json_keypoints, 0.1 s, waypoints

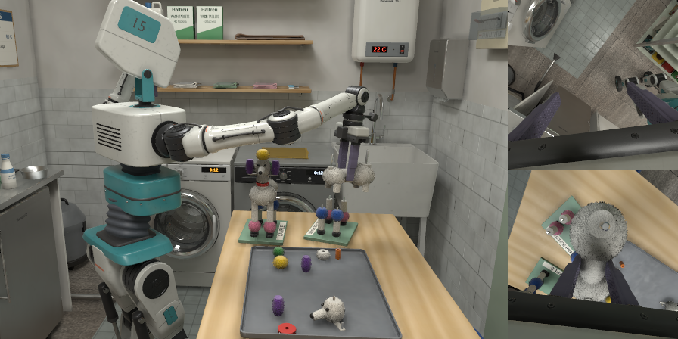R 498 -518 230, -9 3 -100, -38 -92 1, 45. L 350 476 437, 0 0 -100, 0 -100 0, 128. Base. Camera -689 -1346 621, 66 71 -25, 73 -68 1
{"right": {"points": [508.2, -521.0, 349.9, 510.1, -487.5, 230.2, 485.3, -547.5, 230.6]}, "left": {"points": [350.0, 476.1, 557.3, 349.9, 402.3, 437.2, 350.0, 550.3, 437.4]}, "base": [0.0, 0.0, 0.000]}

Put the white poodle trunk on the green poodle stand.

{"right": {"points": [513.5, -485.9, 339.0, 508.0, -462.2, 219.1, 506.3, -509.9, 219.2]}, "left": {"points": [350.2, 475.9, 558.0, 350.2, 402.0, 437.9, 350.3, 550.0, 438.1]}, "base": [-0.1, -0.2, 0.000]}
